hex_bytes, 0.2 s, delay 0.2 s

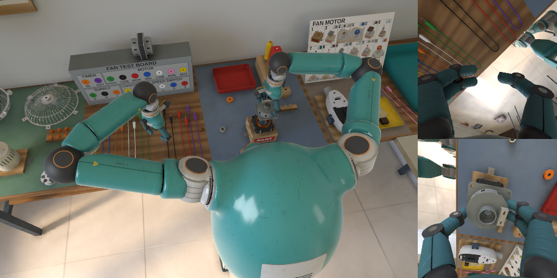R 229 875 686, 0 100 0, -41 0 91, 65, tips 0 -42 145, 12 40 147, -12 40 147. L -197 866 547, 1 100 -1, 76 -1 -65, 32, tips 0 25 130, 12 -24 131, -12 -24 131. Base. Camera 1068, -1 85 52, 100 1 0

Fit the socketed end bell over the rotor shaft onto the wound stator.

7F78008EA8008008009A1800800800800800800800800800800800800800800800BEB800800800800800800800800800800800800
